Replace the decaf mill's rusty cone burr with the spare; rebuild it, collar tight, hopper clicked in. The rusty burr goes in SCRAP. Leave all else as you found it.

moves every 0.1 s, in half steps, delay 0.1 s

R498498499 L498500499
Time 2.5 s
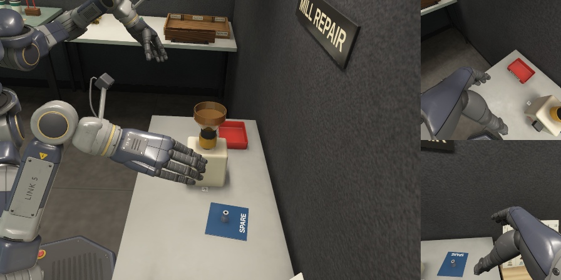C536 R494599370544578544588472462096t515488623i521606624m504606625r487607622l472604602e425629315 L462602512539581456467468411096t515512623i521394624m504394625r487393622l472396602e375591546

hold
R498492499e500494500 Le500498500
R497486501e500488500 Le497496501
R496480500e500482500 Le496494500
R496476498e500478500 Le494494499
R498470499e500472500 L497500501e493490501
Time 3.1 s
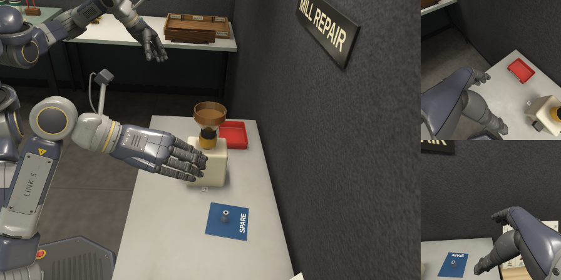C536 R494596370544578544588472462096t515488623i521606624m504606625r487607622l472604602e425627315 L462602512539581456468467411096t515512623i521394624m504394625r487393622l472396602e374590546

R498466499e501466503 Le491488500
R497462501e501464503 Le491488500
R497460501e500462500 Le490486497
R498458499e500460500 Le490486497
R496458498e500458500 Le490484497
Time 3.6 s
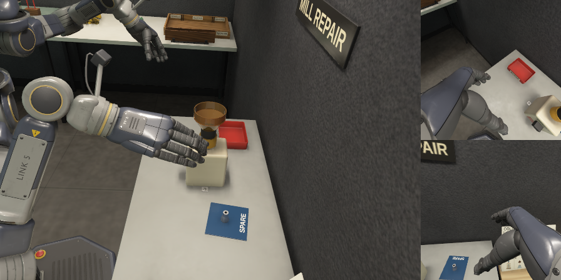C536 R494587370544578544588472462096t515488623i521606624m504606625r487607622l472604602e425617315 L462602512539581456467468411096t515512623i521394624m504394625r487393622l472396602e372587546

R498458499e502458501 Le490484497
R498458499e502460501 Le490484497
R497460501e499462502 Le491484496
R497464501e499466502 Le491486496
R496468498e500470500 L496498498e493486496
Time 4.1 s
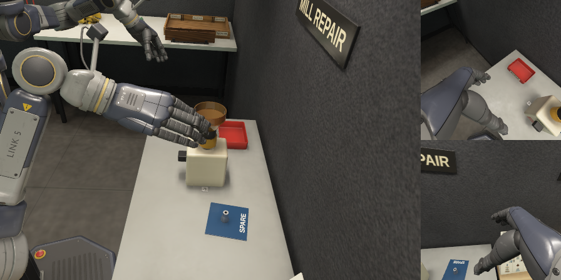C536 R494576370544578544588472462096t515488623i521606624m504606625r487607622l472604602e425606315 L462603512539581456467467411096t515512623i521394624m504394625r487393622l472396602e369583545

R496472498e503474499 Le495488497
R498478499e503478499 Le496490498
R498484499e502484501 Le496494498
R498488499e500490500
hold
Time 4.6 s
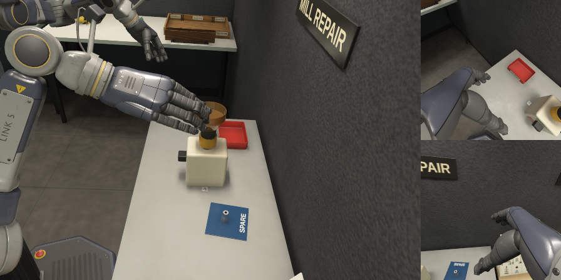C536 R494569370544578544588472462096t515488623i521606624m504606625r487607622l472604602e425599315 L461603512539581456467468411096t515512623i521394624m504394625r487393622l472396602e367580544

hold
hold
hold
B501501495
B503504483
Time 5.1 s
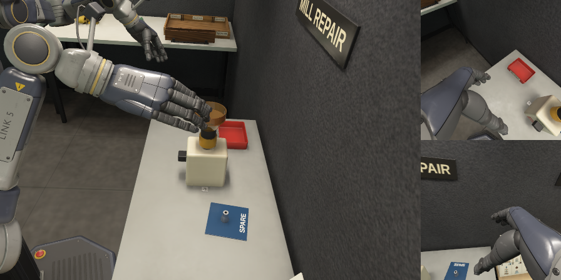C536 R493568370544578543588472462096t515488623i521606624m504606625r487607622l472604602e425599315 L462602511539581456467468411096t515512623i521394624m504394625r487393622l472396602e368579544

B505508468
B507512455
B510515444
B512517436
B512518430
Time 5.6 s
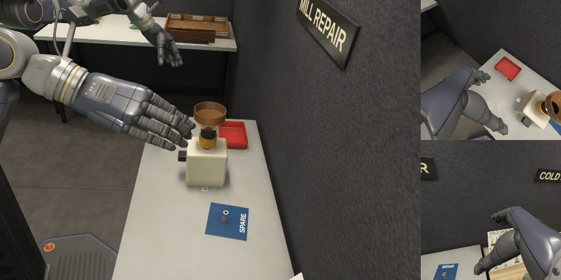C536 R486568357551578536581472449096t515488623i521606624m504606625r487607622l472604602e413599314 L477602501531581451454468417096t515512623i521394624m504394625r487393622l472396602e385579548

B512518428
B512517430
B512516435
B510514443
R497500501 B508512454
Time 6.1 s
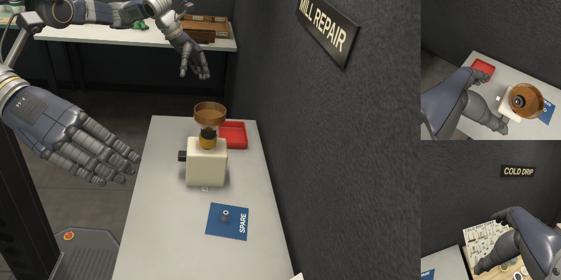C536 R471568338558578522565472429096t515488623i521606624m504606625r487607622l472604602e388599315 L499602480517581444434468432096t515512623i521394624m504394625r487393622l472396602e423579548

B505509467
B503505482
hold
hold
hold
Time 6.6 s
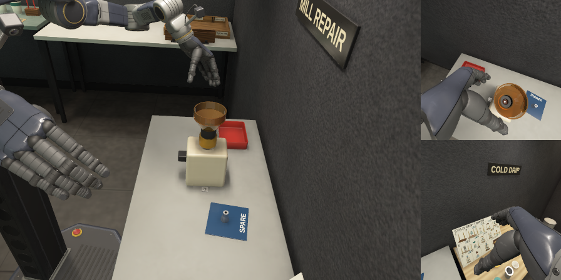C536 R465568333560578517559472424096t515488623i521606624m504606625r487607622l472604602e378599318 L505602472513581443429468438096t515512623i521394624m504394625r487393622l472396602e437579546

hold
hold
hold
hold
hold
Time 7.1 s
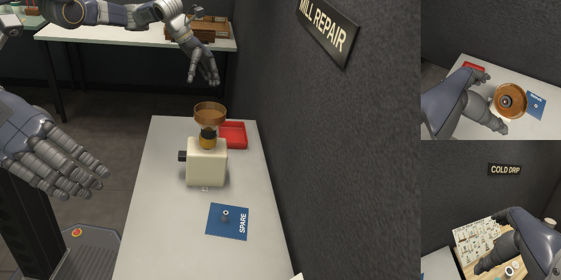C536 R465569333560578517559472424096t515488623i521606624m504606625r487607622l472604602e378599317 L505602472513581443429468438096t515512623i521394624m504394625r487393622l472396602e437579546

hold
L497500501
L499504502502498496500
L499512502505494494500
L497520501508492488500e499520493
L497524496509490482500e498530490
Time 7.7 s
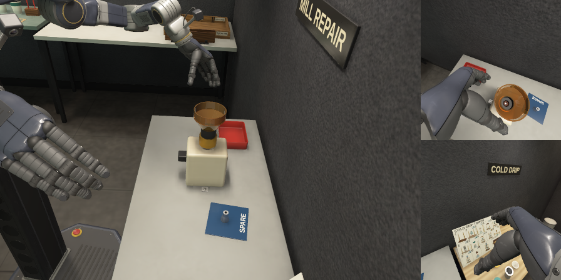C536 R465568333560578517559472424096t515488623i521606624m504606625r487607622l472604602e378599317 L505604472517582446429472435096t515512623i521394624m504394625r487393622l472396602e437580545

L495522493509488478500e499530488
L491514487506488474500e497532487
L489506481503490470500e496532485
L486498478501494471500e495530487
L486490478497496474500
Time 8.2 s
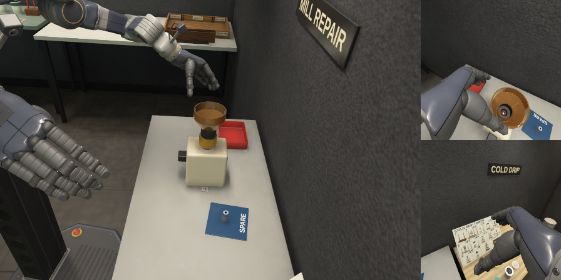C536 R465569332560578517559472424096t515488623i521606624m504606625r487607622l472604602e378599318 L504608468543577453432494427096t515512623i521394624m504394625r487393622l472396602e436590542

L486488482497496479500
L488490488496498485500
hold
L498498499
hold
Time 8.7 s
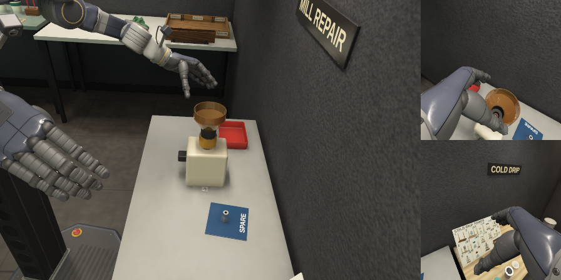C536 R465569332560578517559472424096t515488623i521606624m504606625r487607622l472604602e378599318 L503606465552571453433500426096t515512623i521394624m504394625r487393622l472396602e435593540

hold
hold
hold
L496498503
hold
L496498503
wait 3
Le488538483
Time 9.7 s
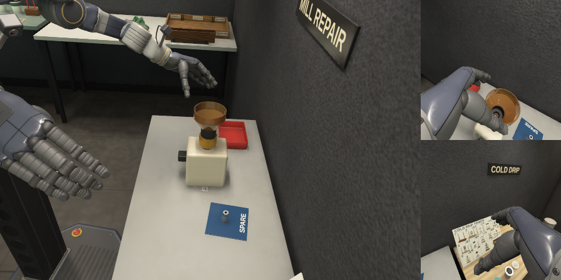C536 R465569332560578517559472424096t515488623i521606624m504606625r487607622l472604602e378599318 L503606465552571453433500426096t515512623i521394624m504394625r487393622l472396602e435593540

L497498501e475572465
Le469582454
Le468576446
Le468572442
Le467564439
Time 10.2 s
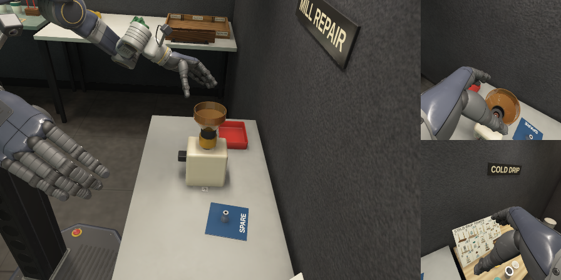C536 R465568332560578517559472424096t515488623i521606624m504606625r487607622l472604602e378599317 L502606465552571452433500426096t515512623i521394624m504394625r487393622l472396602e429609531

Le469558436
Le470552434
Le472544435
Le474536436
Le476530439
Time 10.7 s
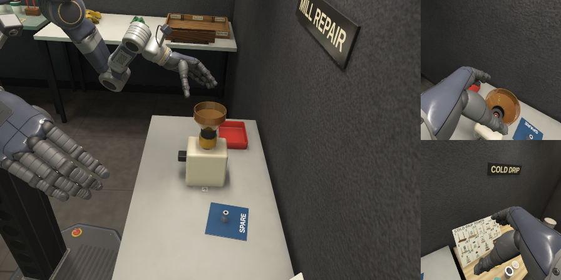C536 R465569332560578517559472424096t515488623i521606624m504606625r487607622l472604602e378599318 L502606465552571453433500426096t515512623i521394624m504394625r487393622l472396602e420626510

Le478524445
Le483520449
Le485516454
Le485512459
Le485510462
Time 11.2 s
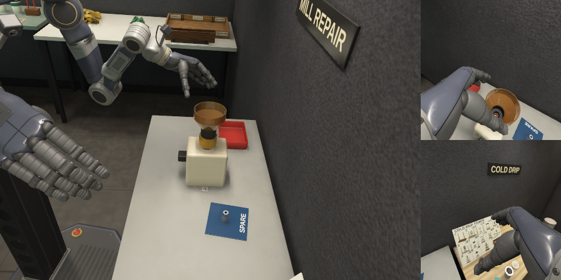C536 R465569332560578517559472424096t515488623i521606624m504606625r487607622l472604602e378599317 L502606465552571453433500426096t515512623i521394624m504394625r487393622l472396602e415631496

Le488508465
Le492506471
hold
hold
hold
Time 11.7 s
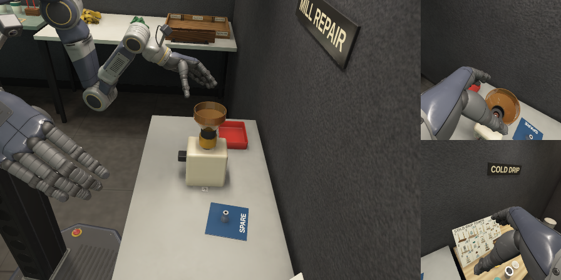C536 R465569332560578517559472424096t515488623i521606624m504606625r487607622l472604602e378599318 L502606465552571453433500426096t515512623i521394624m504394625r487393622l472396602e414632491

Li500499500
Lt500505498i500493497m500497498r500499500
Lt500513493i500485492m500489494r500493496l500497498
Lt500519488i500480487m500483489r500485491l499491494
Lt500518487i500482486m500484488r500483488l498483486
Lt499511490r500485488l498483484
Lt500505494i500495494m500492493r500491492
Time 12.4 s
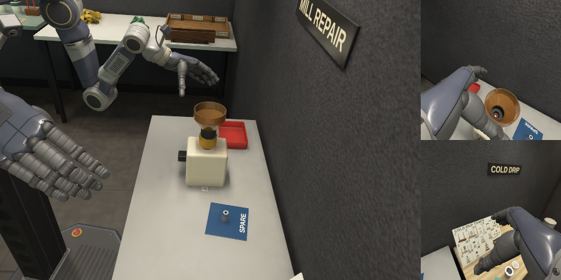C536 R465569332560578517559472424096t515488623i521606624m504606625r487607622l472604602e378599318 L502606465552571453433500426096t515531612i521376613m504378615r487379613l471387596e414632491

Lt500502497m500495496r500495495l499495494
Li500499499
L501506498t500495505i500507506m500507506r500507506l502506507
L507520495t500489510i500509508m500509508r500509508
L512532488t500491507i500504502m500502500r500505504l501504504
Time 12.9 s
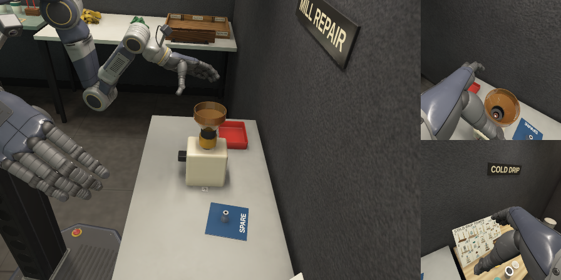C536 R465569332560578517559472424096t515488623i521606624m504606625r487607622l472604602e378599318 L503606465552571453433500426096t515535607i521372609m504372610r487371606l470377586e413632491

L516538486t500502498i500502501m500501501r500501501l501502502
L518542486t500501499i500504503m500504503r500504503l500503503
L518542486i500503503m500503504l500502502
L518538486t500498502i500504503m500504504
L514532489t500498502
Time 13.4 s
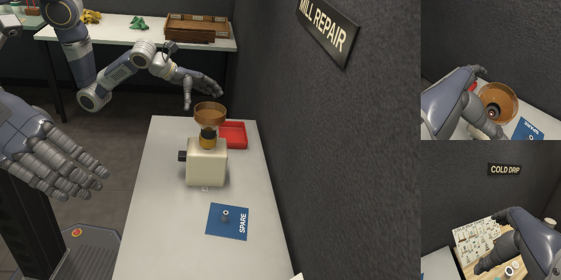C536 R465569332560578517559472424096t515488623i521606624m504606625r487607622l472604602e378599317 L508617461552571453433500426096t515529613i521380615m504379616r487380613l472384593e408633489

L509526491t500497502i500501501
Lt500494503i500502501m500503501
Lt501478508i500512505m500508502
L498498504t500499501i500499500m500500499
Lt500505498i500496498m500497499
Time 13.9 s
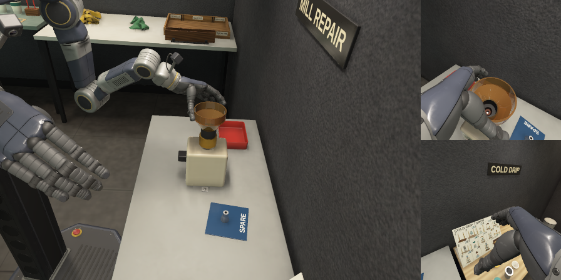C536 R465569332560578517559472424096t515488623i521606624m504606625r487607622l472604602e378599318 L510622459552571453433500426096t515519618i521386619m504384619r487381614l472384594e407633489

hold
Li500502502m500501502r500502502l500502502
Lt500496502i500504503m500505503r500504503l500505504
Li500505503m500506503r500505503
Li500507504m500506503r500506503l500505504
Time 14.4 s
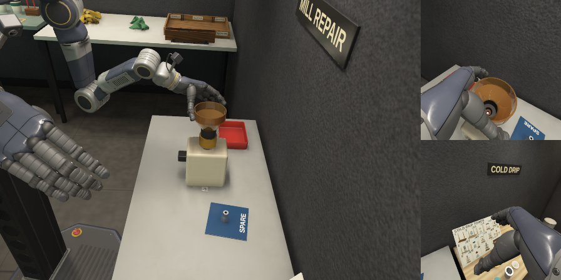C536 R465569332560578517559472424096t515488623i521606624m504606625r487607622l472604602e378599318 L510622459552571453433500426096t515523617i521385619m504384620r487383616l472387596e407633489

Lm500505503r500505503l500505503
Lt500499501i500506503m500504503r500504503l500504503
Lt500499501i500506502m500504502r500504503l500505503
Lt500496502i500501500m500505501r500505502
Lt500495503m500505501r500507501l500503502
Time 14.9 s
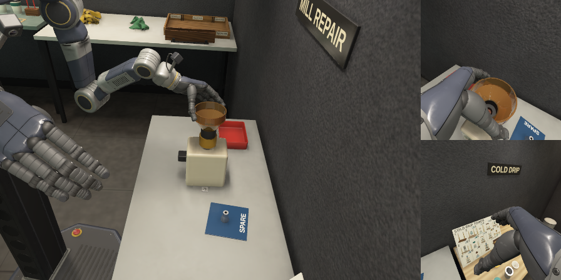C536 R465569332560578517559472424096t515488623i521606624m504606625r487607622l472604602e378599318 L510622459552571453433500426096t515518620i521392623m504392625r488391621l472394601e407633489

Li500499500
Lt500496502i500499500m500501501r500504500
Lt500494502m500501500r500499500l500502501
Li500504501m500502500r500501500
Lt500472504i500516504m500509501r500504501l500502501
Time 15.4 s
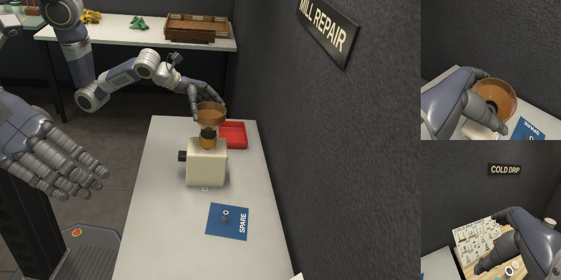C536 R465569332560578517559472424096t515488623i521606624m504606625r487607622l472604602e378599318 L510622459552571453433500426096t515512623i521392623m504394625r488396622l472399604e407633489

Lt501449501i499527505m500517501r500508502
Lt503437496i499533505m500521501r500510502
L499500502498500499500t503439495i499534505m500522501
Lt503438494i499537505m501524500l501502501
Lm501525500
Lr501510502
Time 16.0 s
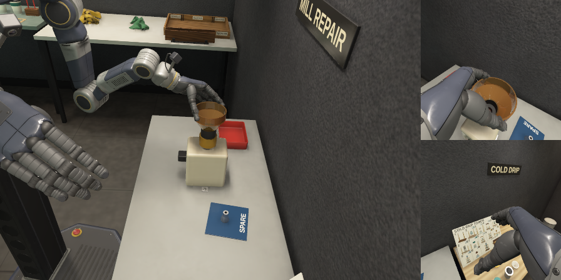C536 R464568332560578517559472424096t515488623i521606624m504606625r487607622l472604602e378599317 L510622459553570452433500426096t515507624i521393623m504394625r487397622l472400605e406633489

hold
hold
L502490501
L502478501
L501468503
L498468504
